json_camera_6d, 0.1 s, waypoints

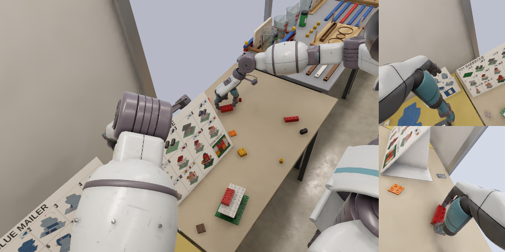R 189 -106 1444, 12 67 73, -98 20 -3, 36, tips 22 18 153, 21 96 155, 9 54 79. L -126 76 695, 12 66 74, 76 42 -50, 119, tips 22 14 152, 30 -130 154, 6 -130 154. Base. Camera 1052, -12 -66 -74
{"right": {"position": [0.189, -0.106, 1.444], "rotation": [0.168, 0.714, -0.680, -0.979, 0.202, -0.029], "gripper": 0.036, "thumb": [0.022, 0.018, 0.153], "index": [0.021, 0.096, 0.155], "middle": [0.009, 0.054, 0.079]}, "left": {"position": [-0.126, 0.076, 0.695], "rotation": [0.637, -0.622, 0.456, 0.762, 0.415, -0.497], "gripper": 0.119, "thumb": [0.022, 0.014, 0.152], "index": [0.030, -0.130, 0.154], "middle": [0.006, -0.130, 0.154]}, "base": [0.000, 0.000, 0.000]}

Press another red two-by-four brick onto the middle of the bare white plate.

{"right": {"position": [0.201, -0.105, 1.368], "rotation": [0.253, 0.695, -0.673, -0.961, 0.263, -0.089], "gripper": 0.022, "thumb": [0.022, 0.038, 0.150], "index": [0.023, 0.077, 0.152], "middle": [0.009, 0.056, 0.079]}, "left": {"position": [-0.125, 0.075, 0.694], "rotation": [0.634, -0.625, 0.455, 0.763, 0.411, -0.499], "gripper": 0.119, "thumb": [0.022, 0.014, 0.152], "index": [0.030, -0.130, 0.154], "middle": [0.006, -0.130, 0.154]}, "base": [0.001, 0.000, 0.001]}
